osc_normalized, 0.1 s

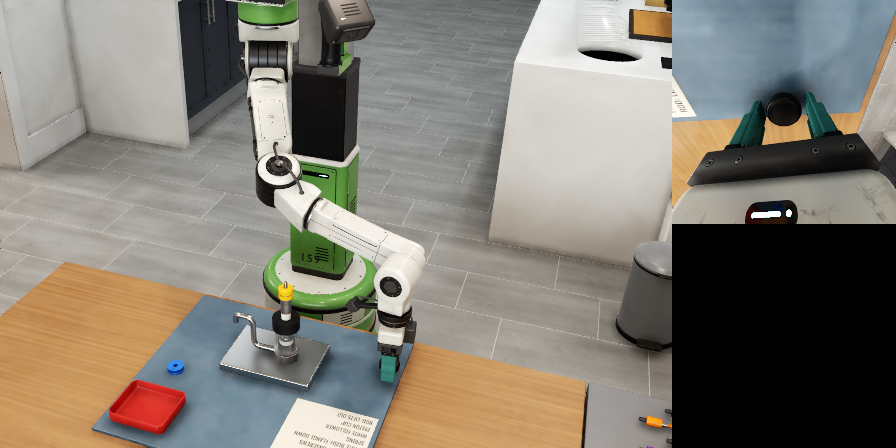R 770 450 29, 0 0 -100, -99 -12 0, 56. Base. Camera 1951 704 1078, -82 -27 -51, -32 95 2

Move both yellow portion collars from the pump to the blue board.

[0.002, 0.001, 0.034, 0.000, 0.000, 0.000, -0.19, 0.000, 0.000, 0.000]
